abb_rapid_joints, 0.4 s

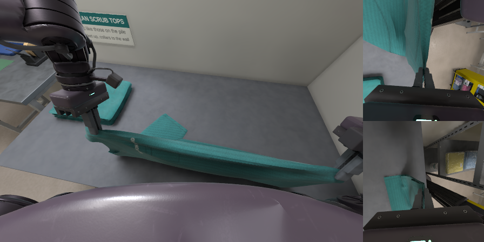R joints 19 143 -13 138 -82 58 35, 183 -367 249, -42 7 -91, -89 18 42, 4. L joints 157 37 -143 125 -81 59 -133, 302 241 248, -41 7 -91, -89 17 42, 4. Torso joints 650. Base. Head 0 57. Camera 123 -1 567, 54 0 -84, 0 -100 0
T_ROB_R: MoveAbsJ [19.2,143.4,-13.3,138.1,-82.2,58.2,35.3], vmax, fine, tool0;
T_ROB_R: g_MoveTo 4.2;
T_ROB_L: MoveAbsJ [157.3,36.8,-142.5,124.5,-80.8,59.3,-133.5], vmax, fine, tool0;
T_ROB_L: g_MoveTo 4.1;
Set_torso [650.0];
Set_base [0.0,0.0,0.0];
Set_head [-0.1,57.2];

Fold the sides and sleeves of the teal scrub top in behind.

T_ROB_R: MoveAbsJ [18.8,143.4,-13.2,138.2,-82.4,58.3,35.3], vmax, fine, tool0;
T_ROB_R: g_MoveTo 0.0;
T_ROB_L: MoveAbsJ [157.0,36.3,-142.5,124.5,-81.1,59.6,-133.5], vmax, fine, tool0;
T_ROB_L: g_MoveTo 0.0;
Set_base [-0.1,0.2,0.0];
